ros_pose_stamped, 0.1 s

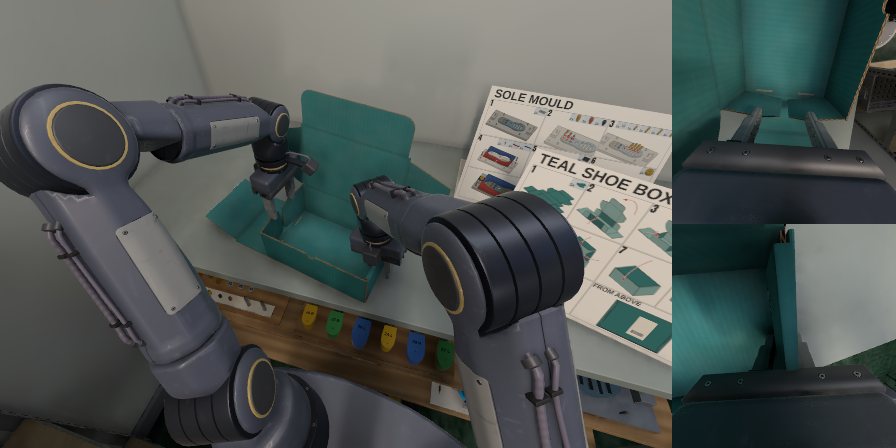R 414 74 25, -2 -18 -98, -9 -98 18, 25. L 447 341 107, 1 1 -100, -100 10 -1, 63. Base. Head 23 50. Camera 40 30 631, 59 25 -77, 39 -92 0
right_pose: {position: {x: 0.4140, y: 0.0739, z: 0.0247}, orientation: {x: 0.995, y: -0.046, z: -0.004, w: 0.092}}
right_gripper: {position: 0.0254}
left_pose: {position: {x: 0.4474, y: 0.3406, z: 0.1070}, orientation: {x: -0.671, y: 0.741, z: 0.000, w: 0.008}}
left_gripper: {position: 0.0632}
base: {forward: 0.0000, left: 0.0000, turn_left: 0.000}
head: {pan: 0.397, tilt: 0.881}

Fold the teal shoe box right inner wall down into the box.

right_pose: {position: {x: 0.4139, y: 0.0723, z: 0.0059}, orientation: {x: 0.994, y: -0.047, z: -0.004, w: 0.099}}
left_pose: {position: {x: 0.4452, y: 0.3399, z: 0.1006}, orientation: {x: -0.672, y: 0.741, z: 0.002, w: 0.001}}
left_gripper: {position: 0.0645}
head: {pan: 0.396, tilt: 0.879}
